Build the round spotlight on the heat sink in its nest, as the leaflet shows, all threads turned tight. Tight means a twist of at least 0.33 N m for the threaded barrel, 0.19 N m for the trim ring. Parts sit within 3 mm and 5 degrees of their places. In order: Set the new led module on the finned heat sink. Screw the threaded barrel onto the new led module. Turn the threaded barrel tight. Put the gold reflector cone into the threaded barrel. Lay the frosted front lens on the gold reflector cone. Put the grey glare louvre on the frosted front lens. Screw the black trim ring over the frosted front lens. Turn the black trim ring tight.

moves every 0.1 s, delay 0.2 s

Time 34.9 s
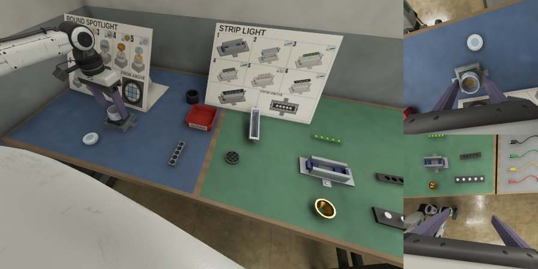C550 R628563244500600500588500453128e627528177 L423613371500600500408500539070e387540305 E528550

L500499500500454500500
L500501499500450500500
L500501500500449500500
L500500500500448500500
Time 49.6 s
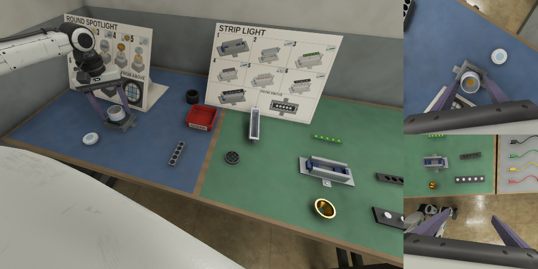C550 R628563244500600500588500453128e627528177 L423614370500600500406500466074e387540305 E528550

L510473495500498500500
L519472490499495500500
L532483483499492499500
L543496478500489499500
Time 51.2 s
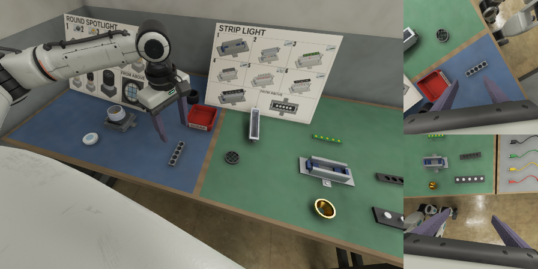C550 R628563244500600500588500453128e627528177 L487604337504600501437503422074e413546325 E528550

L547502476499489499500
L546502477499489498500
L546502477499489498500
L546502476499488498500
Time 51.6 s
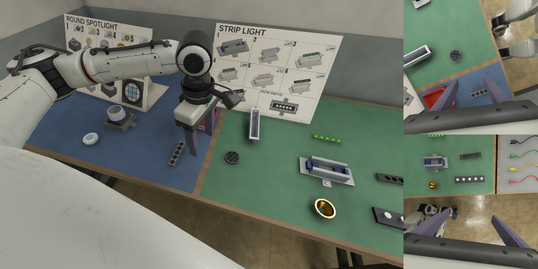C550 R628563244500600500588500453128e627528177 L507604327505600501452503412077e433549330 E528550

L547501476500488499500
L547501476500489499500
L546501476499489498500e545500495
L546502476499489498500
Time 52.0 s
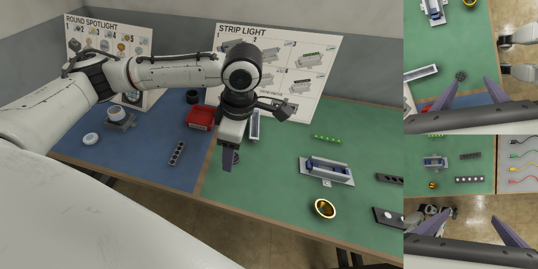C550 R628563244500600500588500453128e627528177 L528605316506600501469503405077e455552331 E528550

L546502476499489498500
L547502476499489498500
L546502476500489498500
L546501476500489498500
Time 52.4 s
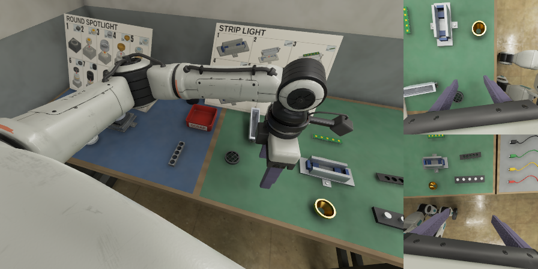C550 R628563244500600500588500453128e627528177 L549606305507600501486502401077e476552325 E528550

L547501476499489498500
L546502477499489498500
L543504479499490498500
L538506482500491498500
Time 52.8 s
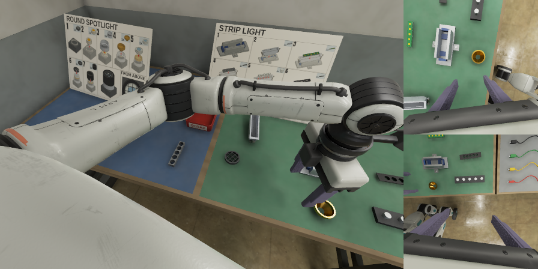C550 R628563244500600500588500453128e627528177 L572607293508600501505501400077e495551313 E528550

L523511489500494498500
L509514496
L501510501
hold
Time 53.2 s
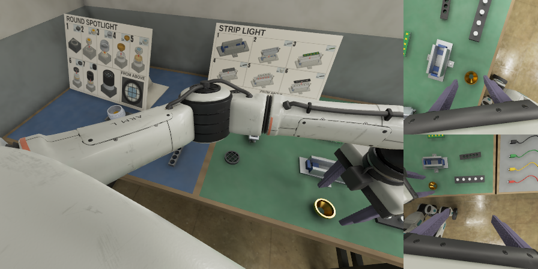C550 R628563244500600500588500453128e627528177 L583611287510600502515500401077e504552305 E528550

L500500501
hold
hold
hold
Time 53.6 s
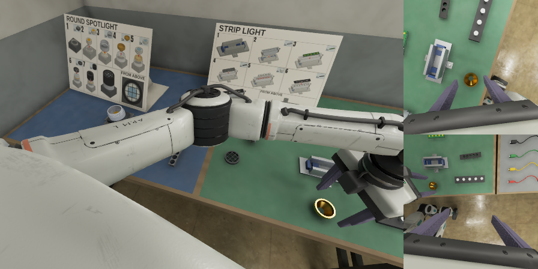C550 R628563244500600500588500453128e627528177 L583612287510599502514500401077e504553305 E528550

L500507500500500500497e500500500
L500515500500500500492e499503500
L500517501
L500515500
L500508500
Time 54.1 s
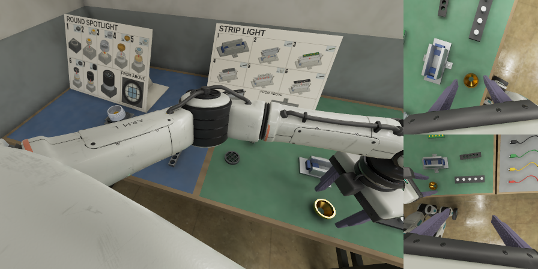C550 R628563244500600500588500453128e627528176 L583617287510599502514500401077e503554305 E528550

hold
L500500500
L500500500500500500469
hold
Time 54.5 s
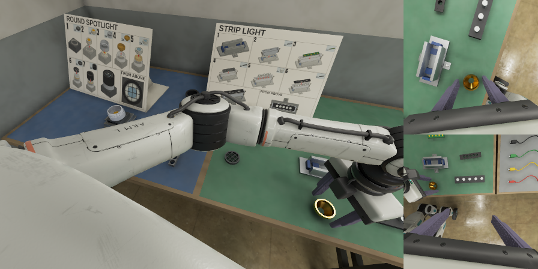C550 R628563244500600500588500453128e627528177 L583619287510599501514500401069e503555304 E528550

hold
hold
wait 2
L500490500
L499479501
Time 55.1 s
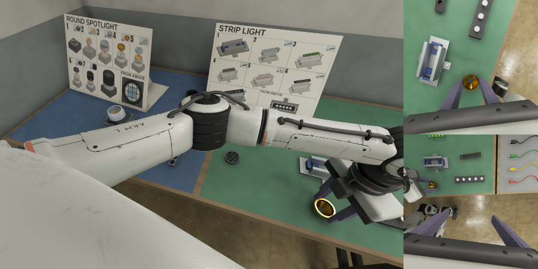C550 R628563244500600500588500453128e627528177 L583619287510599501514500401048e503555304 E528550

L491470505500498500500
L481466509500495501500
L469474516499491501500
L459486521499489501500
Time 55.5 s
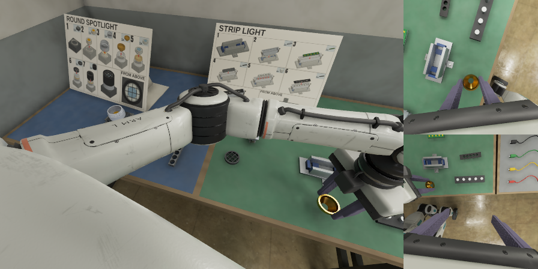C550 R628563244500600500588500453128e627528177 L580609289511599502517500401048e500551309 E528550

L454495524499488501500e462504528
L453498524499487502500e460504525
L453499524499487502500e460505521
L453499524499487502500e458503519
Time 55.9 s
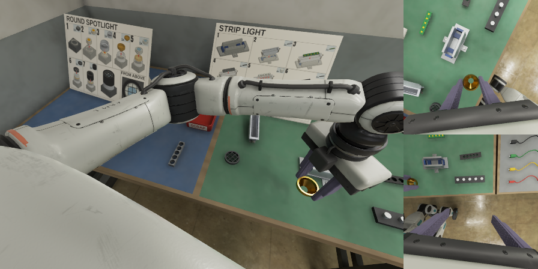C550 R628563244500600500588500453128e627528176 L563603298510599503533500406048e484552321 E528550

L452499524499487502500e455492519
L453499524500487502500e455490516
L453498524499487501500e454496511
L453498524499487501500
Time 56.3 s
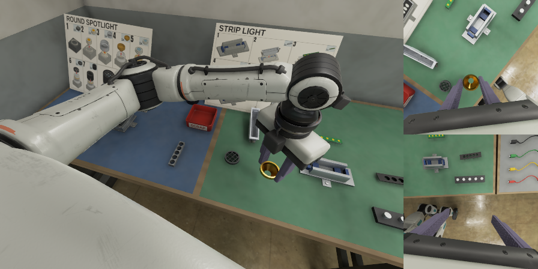C550 R628563244500600500588500453128e627528176 L539602311508600505554500416048e464551329 E528550

L453499524500487501500
L454499523500487502500
L454498524500487502500
L454498524500488501500
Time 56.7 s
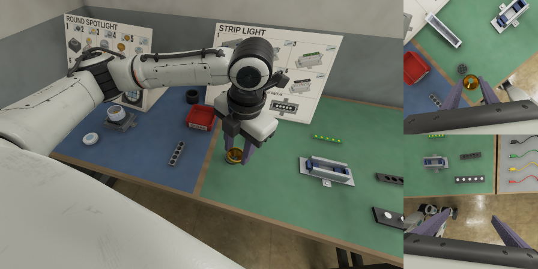C550 R628563244500600500588500453128e627528176 L521601320507600506567499426048e442551331 E528550

L454498524500488500500
L454498524500487501500
L454498524500487501500
L454498524500487501500e459489484
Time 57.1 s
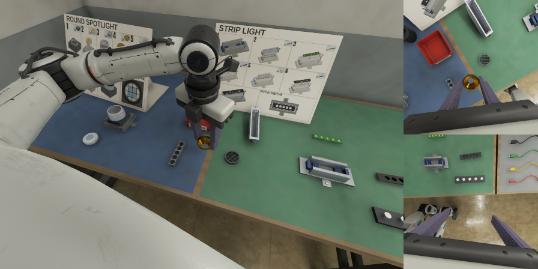C550 R628563244500600500588500453128e627528176 L500600331505600507581500441048e421549327 E528550

L454498524500487501500
L454498524500488500500
L454498524501488500500
L455497524501487500500
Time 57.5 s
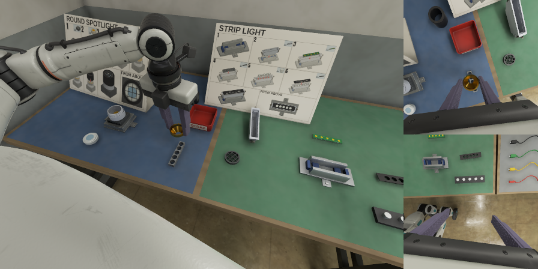C550 R628563244500600500588500453128e627528176 L477599343503600507592500460048e403545319 E528550

L454497524501487501500
L454498524500487501500
L454498524501487500500
L454498524501488500500
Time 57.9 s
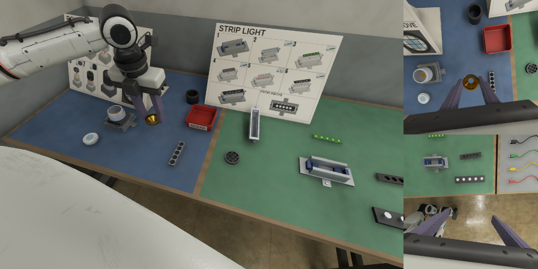C550 R628563244500600500588500453128e627528176 L459598353502600508597500477048e391541310 E528550

L454498524501488500500
L455498524501487500500
L456498523501487501500
L459499521501489501500
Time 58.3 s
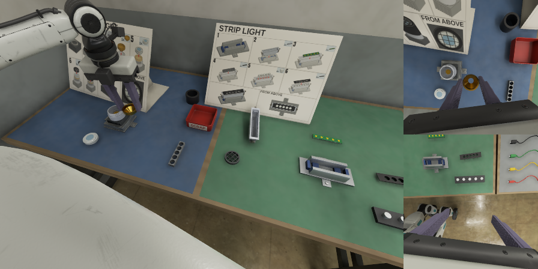C550 R628563244500600500588500453128e627528176 L438598363501600509600500496048e385538303 E528550

L473506514501493500500
L488513506501497500500
L496510502501499501500
hold
